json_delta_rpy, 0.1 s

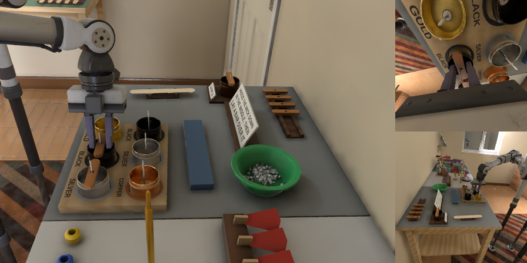R 486 -253 66, 0 -25 -97, 100 1 -1, 25. Base. Camera 647 -869 529, 6 82 -57, 100 -5 5

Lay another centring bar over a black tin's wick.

{"arm": {"grip": 0.24}}
